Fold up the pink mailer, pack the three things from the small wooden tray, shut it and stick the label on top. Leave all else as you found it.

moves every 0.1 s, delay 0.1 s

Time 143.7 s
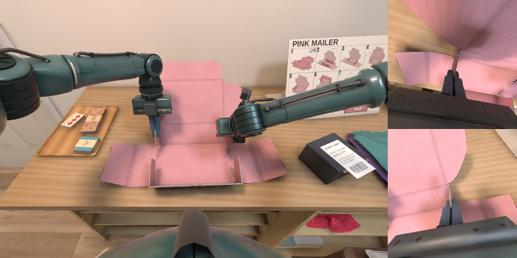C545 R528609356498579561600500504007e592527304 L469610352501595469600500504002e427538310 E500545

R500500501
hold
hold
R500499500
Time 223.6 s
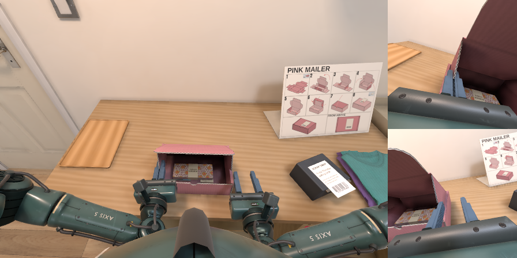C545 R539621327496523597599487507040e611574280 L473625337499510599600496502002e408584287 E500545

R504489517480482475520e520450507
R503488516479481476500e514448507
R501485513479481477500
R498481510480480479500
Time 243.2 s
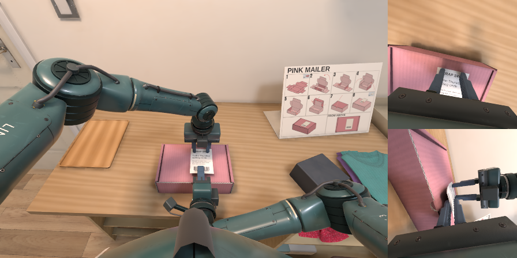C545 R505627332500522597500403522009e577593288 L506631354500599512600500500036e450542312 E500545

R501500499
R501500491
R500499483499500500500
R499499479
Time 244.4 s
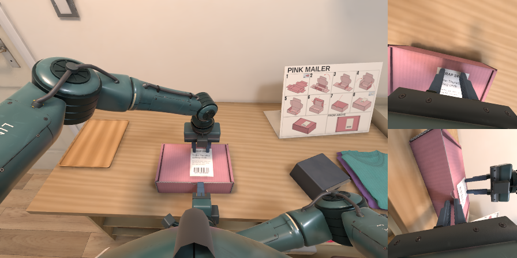C545 R505634321501533594500406533010e576597284 L506631355500599513600500500036e450542312 E500545

hold
L499503499
L499504493497500500500
L499504486495500500500
L500504481494500500500
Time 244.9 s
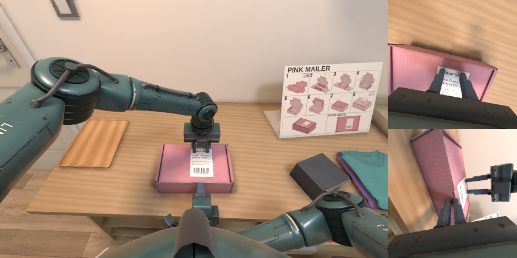C545 R505634321501534594500406534009e576597284 L506631352500600510600500500036e449542312 E500545

L500505480494500500500
L500504481494500500500
L500504479493500500500
L500504479493500500500
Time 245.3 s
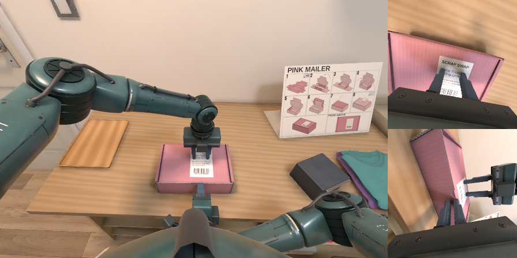C545 R505634321501534594500406534009e576597284 L506631345500600503600500500036e448542312 E500545

L500504480493500500500
L499504480493500500500
L499504479493500500500
L500504479493500500500
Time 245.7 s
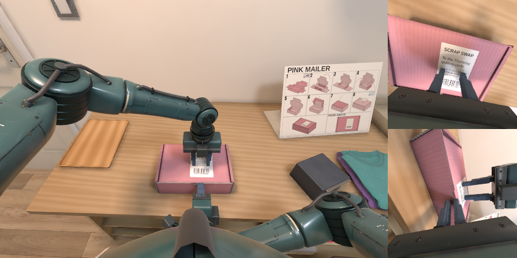C545 R505634321501534594500406534009e576597284 L505631338500600495600500500036e446542312 E500545

L500503479493500500500
L500503479493500500500
L499503481493500500500
L500503487495500500500
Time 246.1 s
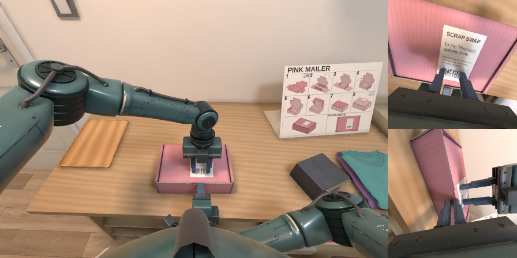C545 R505634321501534594500406534009e576597284 L506631331500599487600500499036e444543312 E500545

hold
hold
hold
R512495491499496500540 L494486502500500500534
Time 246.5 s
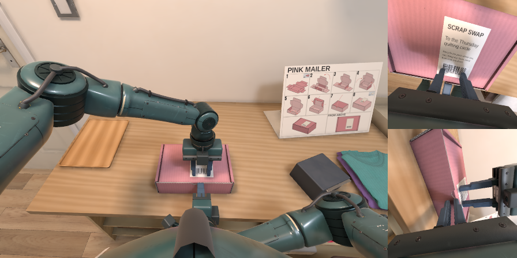C545 R505634321501534594500406534009e576597284 L506631330500599486600500500036e444543312 E500545

R526488482499493500540 L486470505501500500500
R537483484500490500540e549475499 L474467507e473474498
R544482492500488500540 L463476503e467476496
R547483497500488500533 L458481502500500500500e461481493
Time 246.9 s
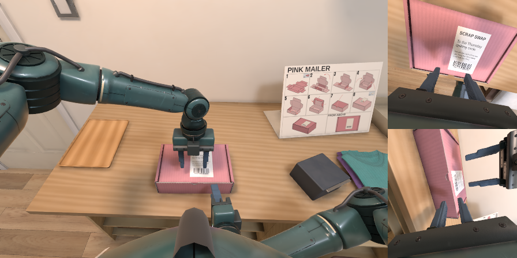C545 R520627315487534593495406534036e597587283 L495620332500599487600500500067e433533311 E500545

R547483497500488500500 L458482501
R548482496500487500500 L458481500
R545484496500488500500 L457482501
R527491497500493500500 L458482501
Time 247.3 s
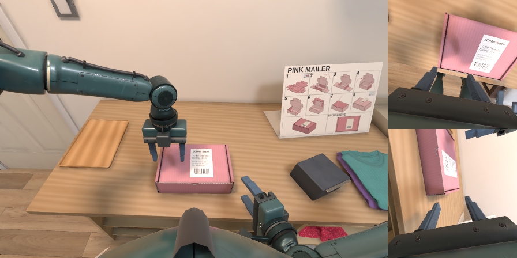C545 R541620313470534589489406532060e622565270 L476612332501599488600499500070e416528306 E500545

R509497499 L461483501e470488484
L476490501
L492497500
hold
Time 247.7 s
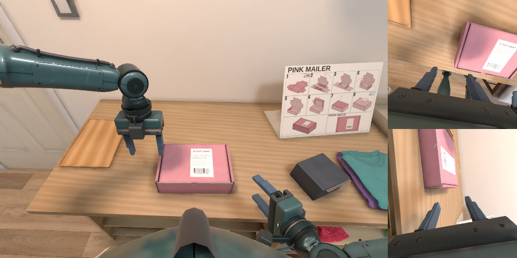C545 R543619313468534588488406532060e625562267 L466606332501599487600499500070e407525301 E500545

hold
hold
hold
L500500500
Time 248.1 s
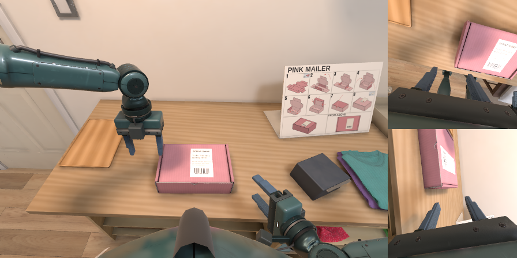C545 R543619313468534588488406532060e625562267 L466607332500599487600500500070e407525301 E500545

hold
hold
hold
hold
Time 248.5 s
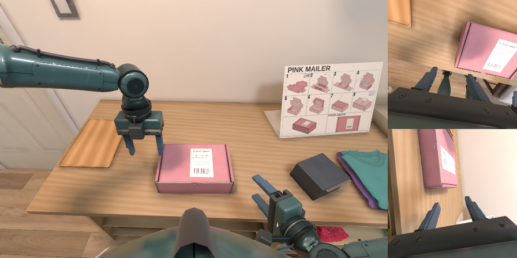C545 R543619313468534589488406532060e625562267 L466607332500599487600500500070e407524301 E500545

done
